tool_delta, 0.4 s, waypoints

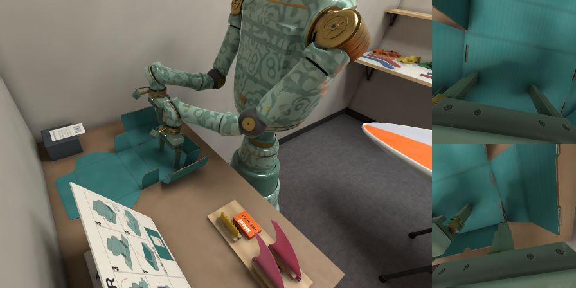R -199 552 831, -1 100 0, -61 -1 79, 0. L -144 626 684, -15 98 -11, -61 0 79, 110. Base. Camera 1422, 5 62 78, 100 -8 0

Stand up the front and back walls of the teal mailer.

R522504470501498500500 L499498508500499500501 B500500500
